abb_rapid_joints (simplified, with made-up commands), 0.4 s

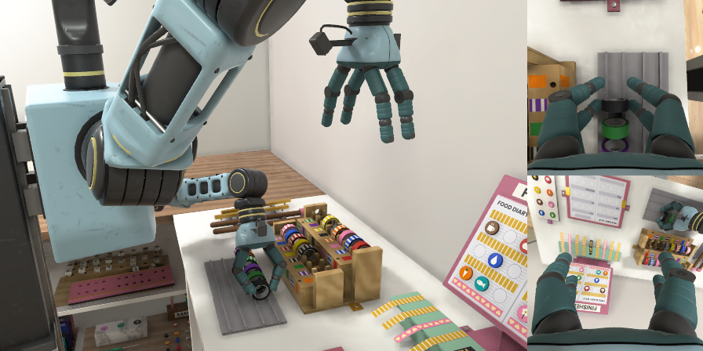R joints -11 133 36 104 -44 95 125, 392 -268 416, 0 0 -100, 0 100 0, 112, tips 19 -66 131, 19 66 131, -19 66 131, -19 -66 131. L joints 28 23 -57 112 56 -83 51, 330 -42 45, -12 -48 -87, -97 24 1, 28, tips 19 23 131, 19 -21 130, -19 -27 131, -19 27 131. Torso joints 709. Base. Camera -15 -735 532, 44 85 -30, 88 -47 -3
T_ROB_R: MoveAbsJ [-11.4,133.4,36.4,104.0,-43.9,95.2,125.1], v10, fine, tool0;
T_ROB_R: g_MoveTo 111.7;
T_ROB_R: Set_thumb [18.6,-65.8,131.2];
T_ROB_R: Set_index [18.6,65.7,131.2];
T_ROB_R: Set_middle [-18.6,65.7,131.2];
T_ROB_R: Set_ring [-18.6,-65.7,131.2];
T_ROB_L: MoveAbsJ [28.1,23.3,-56.6,112.3,56.3,-83.4,51.4], v10, fine, tool0;
T_ROB_L: g_MoveTo 27.7;
T_ROB_L: Set_thumb [18.7,23.0,130.5];
T_ROB_L: Set_index [18.6,-20.9,130.2];
T_ROB_L: Set_middle [-18.6,-27.0,131.0];
T_ROB_L: Set_ring [-18.6,27.1,131.0];
Set_torso [708.9];
Set_base [0.0,0.0,0.0];

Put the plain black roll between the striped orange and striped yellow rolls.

T_ROB_L: MoveAbsJ [29.1,23.0,-55.9,113.8,57.2,-85.2,52.8], v20, fine, tool0;
T_ROB_L: g_MoveTo 24.9;
T_ROB_L: Set_thumb [18.7,21.8,130.7];
T_ROB_L: Set_index [18.6,-18.9,130.1];
T_ROB_L: Set_middle [-18.6,-21.7,130.1];
T_ROB_L: Set_ring [-18.6,20.8,130.3];
